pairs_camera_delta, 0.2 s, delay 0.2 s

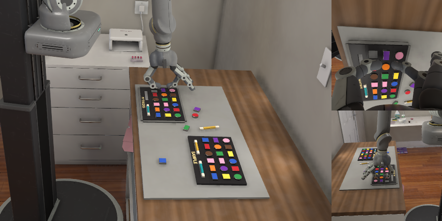R -8 -97 1826, 2 85 52, 99 -7 8, 22, tips 0 -24 158, 30 118 163, 0 22 161, -30 116 163. Base. Camera 899, 8 -85 -52

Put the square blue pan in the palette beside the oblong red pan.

position x=+1 y=+40 z=-80 rotation rx=-0.1 ry=+0.7 rz=+0.4 grip=+6 thumb thumb_x=+0 thumb_y=-3 thumb_z=+0 index index_x=+0 index_y=+6 index_z=-5 middle middle_x=+0 middle_y=+3 middle_z=+0 ring ring_x=+0 ring_y=+8 ring_z=-6 | base forward=+0 left=+0 turn_left=+0.0
